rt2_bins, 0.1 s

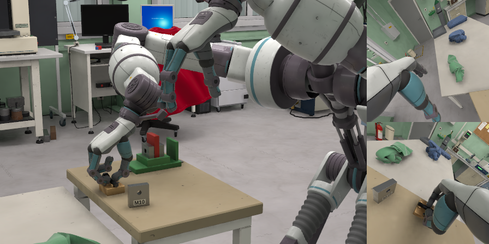R 753 -267 22, 1 0 -100, 95 -31 0, 0, tips 25 44 133, 28 70 135, 9 54 88. L 860 109 319, 0 0 -100, -100 0 0, 119, tips 22 14 152, 30 -130 154, 6 -130 154. Camera 1656 807 524, -72 -65 -24, -67 74 0

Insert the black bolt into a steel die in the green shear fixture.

0 126 126 135 128 128 128 255 128 128 128 128 127 128 128 128 127 128 128 128 128 128 128 0 128 128 128 128 128 128 128 128 128
